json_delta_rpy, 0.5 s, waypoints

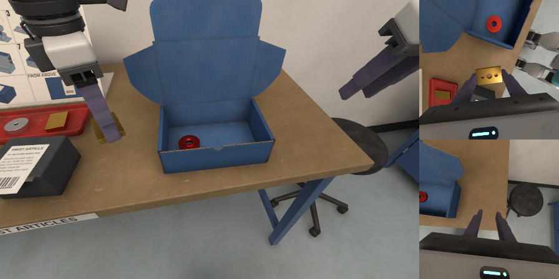R 447 -334 172, 42 1 -91, 3 -100 0, 40. L 453 163 128, 0 1 -100, -87 -49 -1, 72. Base. Head -6 46. Camera 150 -8 375, 69 -7 -72, -10 -99 0

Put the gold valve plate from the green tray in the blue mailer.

{"right": {"position": {"x": -0.4, "y": -0.2, "z": -0.1}, "rotation": {"roll": 0.1, "pitch": 0.0, "yaw": 0.0}}, "left": {"position": {"x": 22.9, "y": -190.2, "z": -8.7}, "rotation": {"roll": -0.3, "pitch": 0.2, "yaw": -23.8}, "grip": 0.48}, "head": {"pan": -0.2, "tilt": 0.0}}
